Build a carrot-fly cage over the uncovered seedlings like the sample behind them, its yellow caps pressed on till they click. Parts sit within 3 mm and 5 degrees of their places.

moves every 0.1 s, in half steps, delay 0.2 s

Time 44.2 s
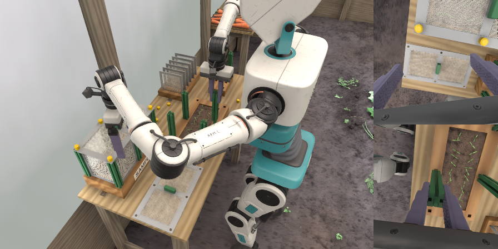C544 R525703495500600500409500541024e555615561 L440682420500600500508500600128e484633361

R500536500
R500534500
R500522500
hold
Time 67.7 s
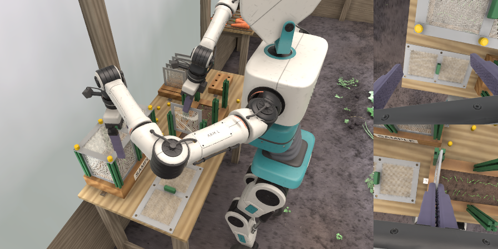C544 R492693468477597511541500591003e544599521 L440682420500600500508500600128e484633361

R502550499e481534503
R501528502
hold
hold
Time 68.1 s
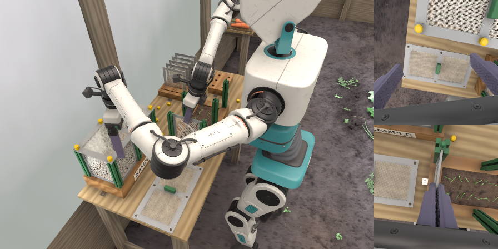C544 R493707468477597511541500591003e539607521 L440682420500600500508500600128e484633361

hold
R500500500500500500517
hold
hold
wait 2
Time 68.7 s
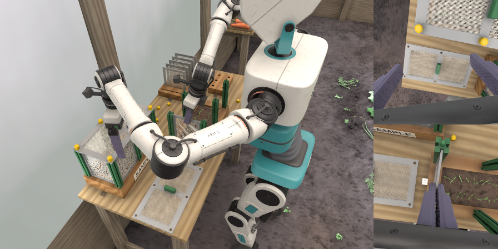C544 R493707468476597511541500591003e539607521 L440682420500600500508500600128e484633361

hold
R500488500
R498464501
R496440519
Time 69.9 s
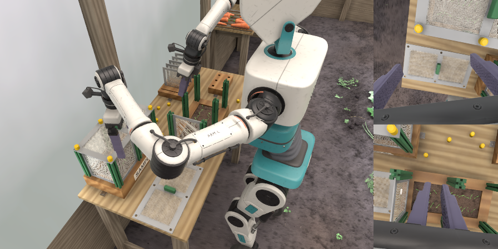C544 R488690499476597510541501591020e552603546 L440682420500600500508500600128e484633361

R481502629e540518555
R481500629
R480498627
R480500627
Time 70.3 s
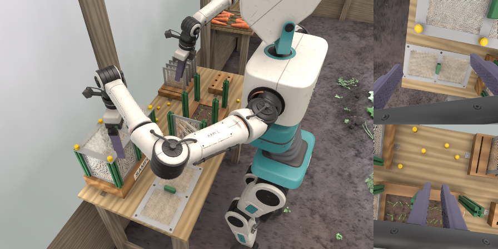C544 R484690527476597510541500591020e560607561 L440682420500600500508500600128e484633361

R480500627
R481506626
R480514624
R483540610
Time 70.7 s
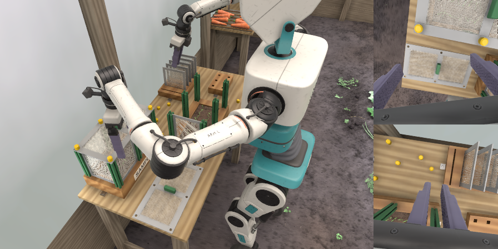C544 R479690555477597510541500591020e567614569 L440682420500600500508500600128e484633361

R486574587
R490600557e483550507
R494610526e482548502
R496596505
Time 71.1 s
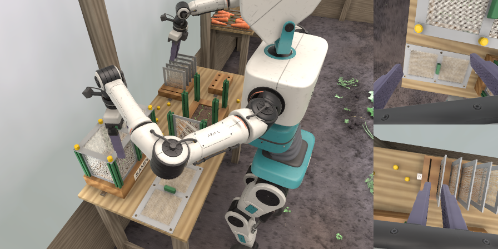C544 R476699579477597510541501591020e566623573 L440682420500600500508500600128e484633361

R499570498
R499540498
R501516497
hold
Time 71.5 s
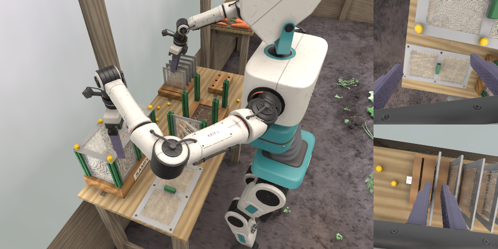C544 R475720583477597510541500591020e563633574 L440682420500600500508500600128e484633361

R500500500
hold
R500500500500500500480
hold
hold
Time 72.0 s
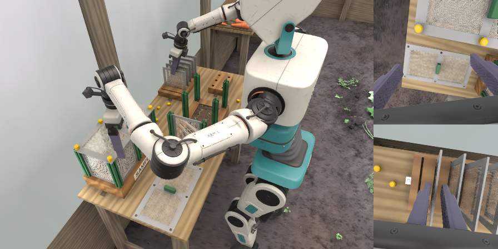C544 R475722583476597511541500591020e563634574 L440682420500600500508500600128e484633361

hold
hold
hold
R500488500
R500466500
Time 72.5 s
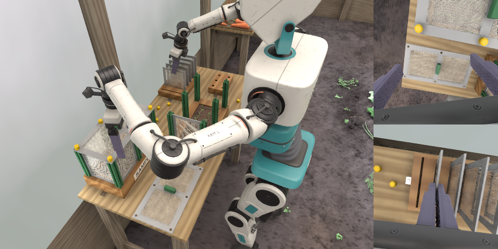C544 R475722583476597511541500591003e563634574 L440682420500600500508500600128e484633361

R499446498
R500434500
R500420500
R500400500
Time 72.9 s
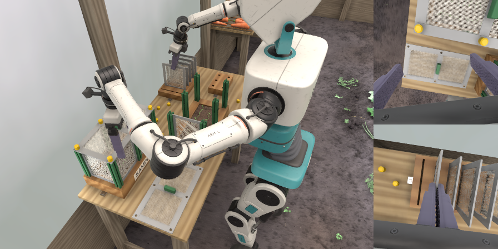C544 R475713583476597511541500591003e564631574 L440682420500600500508500600128e484633361

R500384500
R499376496499498498500e502446482
R500376486499492498500
R500378468500484500500
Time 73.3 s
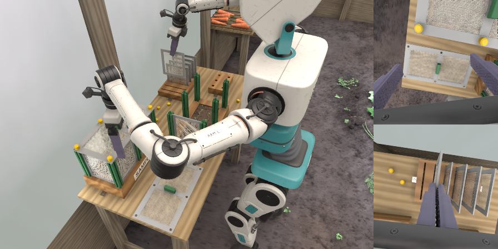C544 R475691583476597511541500591003e566622573 L440682420500600500508500600128e484633361

R502390443500474500500
R504408417501460497500
R506432395499448496500
R506458380499442496500
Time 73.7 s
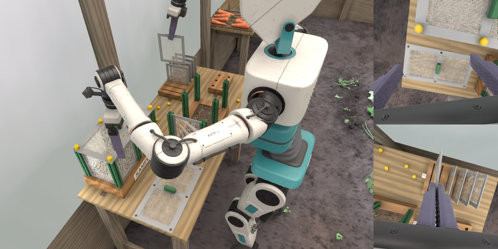C544 R476665573475597506526500597003e567611568 L440682420500600500508500600128e484633361

R508480372499438498500
R510492368499436498500e488490482
R511498370498436497500e479492476
R510500368499434496500
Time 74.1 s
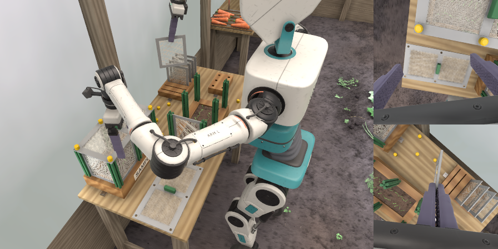C544 R477657547477597496481499598003e565606564 L440682420500600500508500600128e484633361

R510502368501434497500
R511502370501436497500
R512500371501438497500
R511500377502440499500
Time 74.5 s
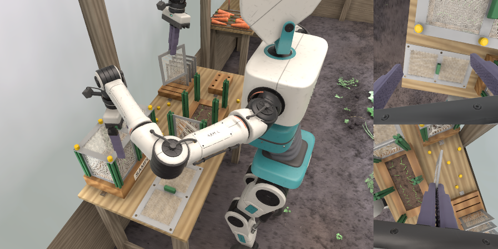C544 R480657517484598487436500577003e559605558 L440682420500600500508500600128e484633361

R509506400500450500500
R505516436500468500500
R503518469500484500500
hold
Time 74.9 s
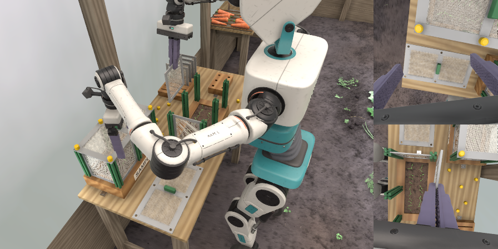C544 R482658493491598483411500545003e550606547 L440682420500600500508500600128e484633361

hold
R498500501497500499500
hold
R500500500500500500500
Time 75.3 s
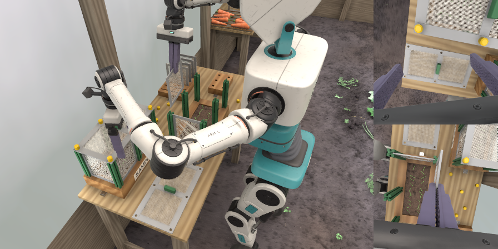C544 R482660491492598483409500541003e548607545 L440682420500600500508500600128e484633361

R500506500
R502520499
R500528500
R500526500
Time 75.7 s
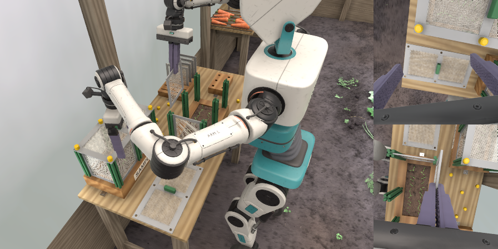C544 R482661491492598482409500541003e548608546 L440682420500600500508500600128e484633361

R500518500
R500512500
R500508500
R499506498e501494497
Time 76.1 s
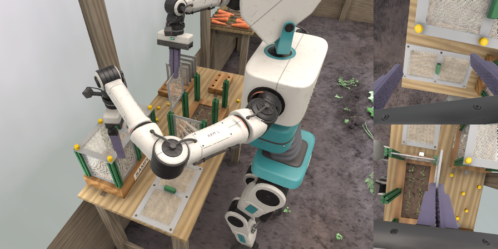C544 R482666491492598482409500541003e547610547 L440682420500600500508500600128e484633361

R499508498
R501514497
R501526502498500501500
R504538509492500503500
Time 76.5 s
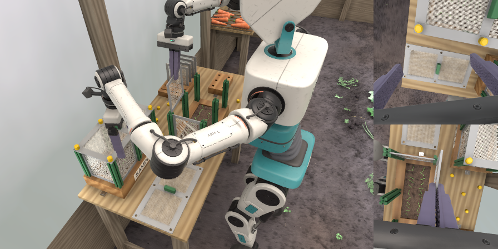C544 R482668490492598482409500541003e547609547 L440682420500600500508500600128e484633361

R506550513491500504500
R505564511492500503500
R502574506494500502500
R501580502498500501500
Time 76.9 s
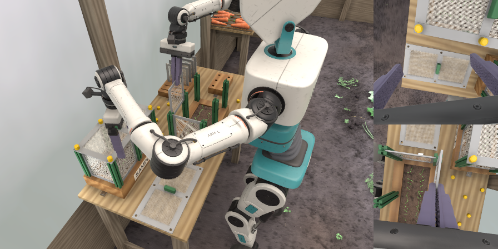C544 R483677492490597478409500541003e549614553 L440682420500600500508500600128e484633361

R501584502
R500584500
R500576500
R500562500
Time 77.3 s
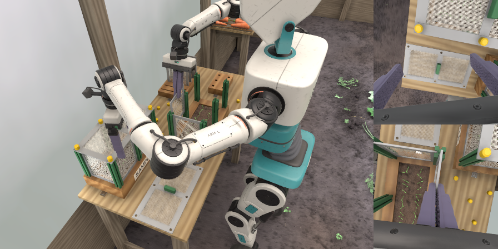C544 R483695493490597476409500541003e548623557 L440682420500600500508500600128e484633361

R500540500
R500516500e499500498
hold
hold
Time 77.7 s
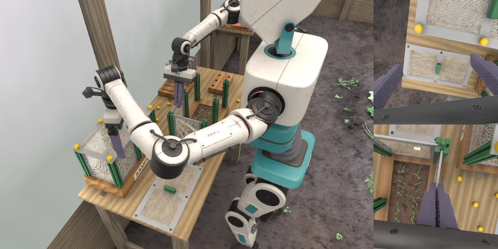C544 R483707493489597476409500541003e546629557 L440682420500600500508500600128e484633361

R500502500500500500517
hold
hold
hold
hold
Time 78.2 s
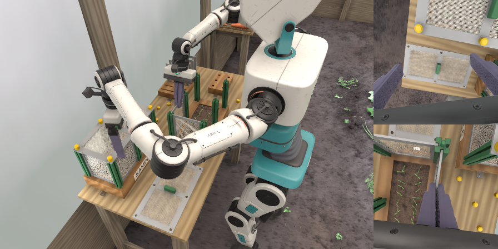C544 R483707493489597476409500541003e546628557 L440682420500600500508500600128e484633361

hold
R500496500
R501478502
R500454507500504500500
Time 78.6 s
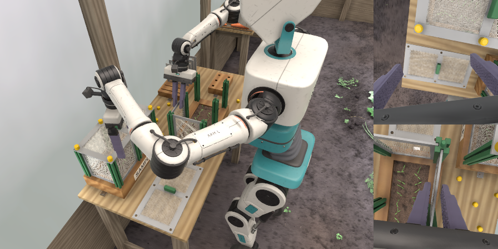C544 R483707493489597476409500541020e546628557 L440682420500600500508500600128e484633361

R498436533500516500500
R497430563500528500500
R493452594500542500500
R493482615500554500500
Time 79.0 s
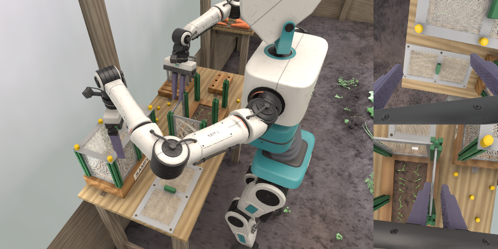C544 R483696498487597477412500548020e549624559 L440682420500600500508500600128e484633361

R493498625499558498500
R493500625499558498500e548492535
R493502625502556499500
R493502625503556501500
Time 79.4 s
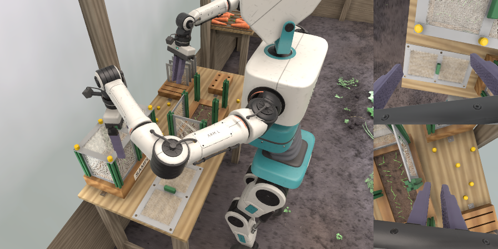C544 R481692523480596483438501579020e560621568 L440682420500600500508500600128e484633361

R494500627502558499500
R495500629500558500500
R497502628500558500500
R497504625502558499500
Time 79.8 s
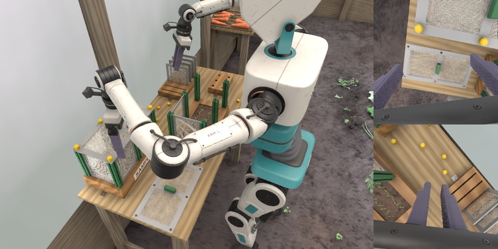C544 R480692551475597493478501597020e569620574 L440682420500600500508500600128e484633361

R496510623502556499500e501504502
R496524619503554501500e494508499
R497556599503544501500
R498586572503532501500
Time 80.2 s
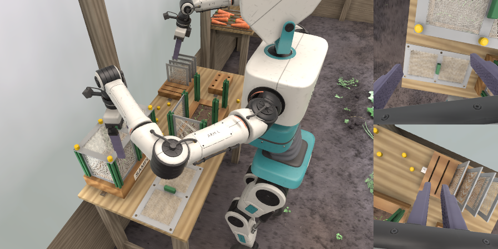C544 R480694579475597504521501598020e572622576 L440682420500600500508500600128e484633361

R500600539502518499500
R499596513
R498576501501500502500
R500552500
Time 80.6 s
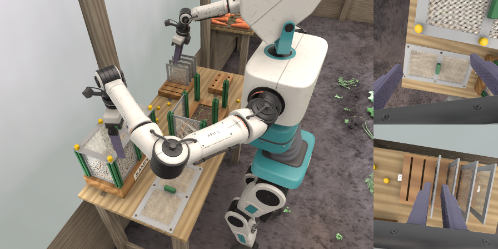C544 R479712592477597510541500591020e568630576 L440682420500600500508500600128e484633361

R502526499
hold
hold
hold
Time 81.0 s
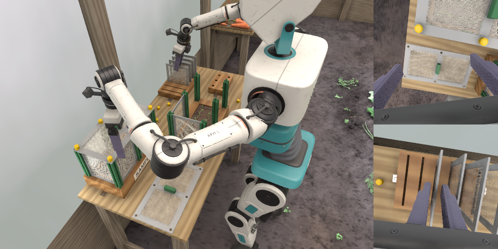C544 R479722592476597510541500591020e567636576 L440682420500600500508500600128e484633361

R498500501500500500480
hold
hold
hold
R502496499
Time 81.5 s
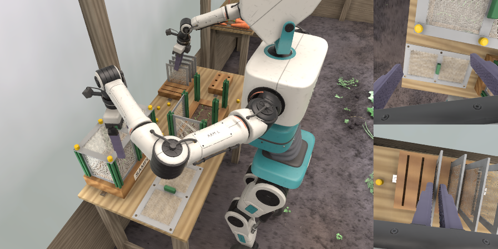C544 R479722592476597510541500591003e567636576 L440682420500600500508500600128e484633361

R502476499
R500454500
R500436500
R500426500
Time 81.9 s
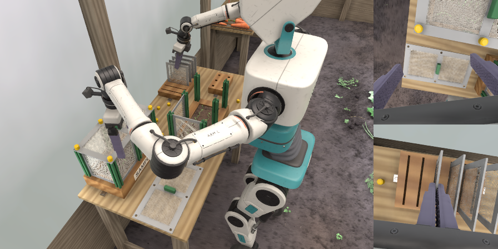C544 R479718592476597511541500591003e567635577 L440682420500600500508500600128e484633361

R498406501e507454493
R500388500
R501376497
R503372493500498500500
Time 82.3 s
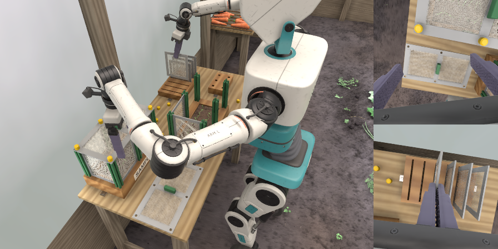C544 R479700592476597510541500591003e569627576 L440682420500600500508500600128e484633361

R505374479500492500500
R511380459499484498500
R519396432501474497500
R528416409501466497500
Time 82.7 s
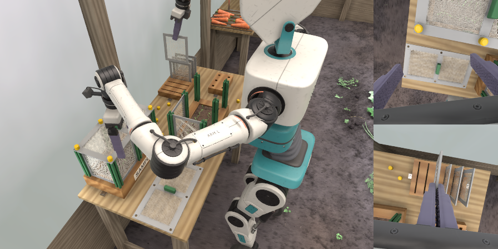C544 R480672589476597509537500593003e571616573 L440682420500600500508500600128e484633361

R534444390499458498500e531464496
R536466379498452497500
R540486374498450497500
R541498371498450497500
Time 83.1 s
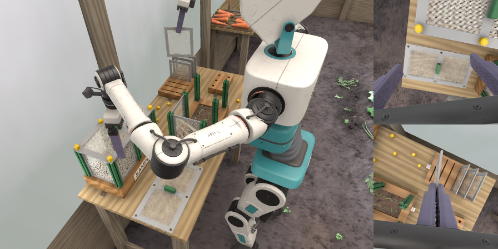C544 R487656567475597503509499600003e576607571 L440682420500600500508500600128e484633361

R541502371498450497500
R540502369498450497500
R540502369499450498500e487486485
R541502368501450497500e481482479
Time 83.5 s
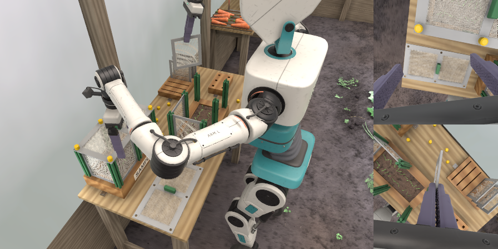C544 R496655540478597494472499596003e579604571 L440682420500600500508500600128e484633361

R542502370499450496500e473484475
R541500371498450497500
R539500372499450498500
R542502373501450497500
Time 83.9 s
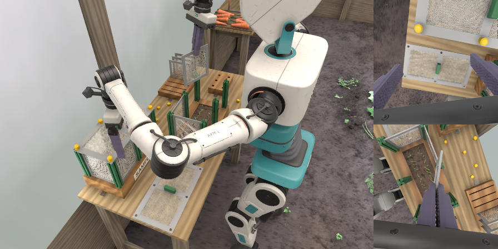C544 R505655511484598488438500579003e575600566 L440682420500600500508500600128e484633361

R543502377501452497500
R538506388499456498500
R525520423499470498500e469496465
R513532462497484499500
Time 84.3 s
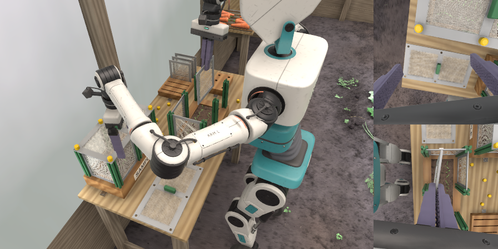C544 R514655484490598484414500551003e565598557 L440682420500600500508500600128e484633361

R504524488498494501500
hold
hold
hold
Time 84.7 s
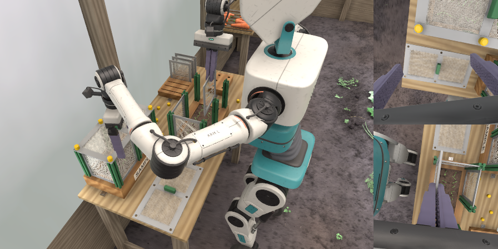C544 R516660476492598482409500540003e560598552 L440682420500600500508500600128e484633361

hold
hold
hold
R498500501
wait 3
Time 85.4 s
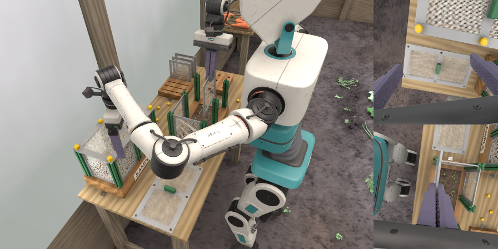C544 R516660476492598482409500541003e560598552 L440682420500600500508500600128e484633361

R502510499
R503522498
R502524499
R500520500
R500516500
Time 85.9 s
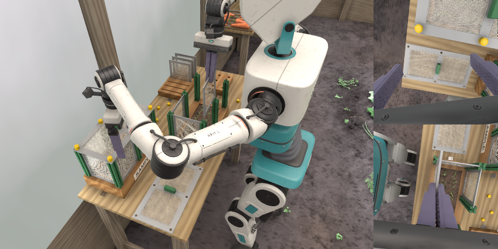C544 R516662476492598482409500541003e560598552 L440682420500600500508500600128e484633361

R500510500
R499506498
R499506496
R499512496
